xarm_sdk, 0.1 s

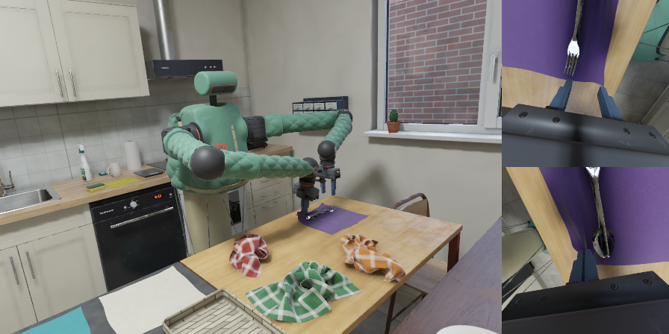R 570 103 170, -16 0 -99, 99 0 -16, 2. L 565 283 211, 0 0 -100, -100 -1 0, 48. Base. Camera 1498 -898 707, -77 60 -23, 63 78 -8
right.set_servo_cartesian([569.9, 103.4, 170.2, -170.6, 0.3, 89.8])
right.set_gripper_position(14)
left.set_servo_cartesian([565.1, 283.1, 210.8, -179.8, -0.2, -89.6])
left.set_gripper_position(373)
base.move(0.0, 0.0, 0.0)

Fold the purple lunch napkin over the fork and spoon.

right.set_servo_cartesian([572.4, 103.4, 173.7, -169.0, 0.1, 89.8])
right.set_gripper_position(1)
left.set_servo_cartesian([566.5, 282.1, 215.2, -179.8, -0.1, -89.6])
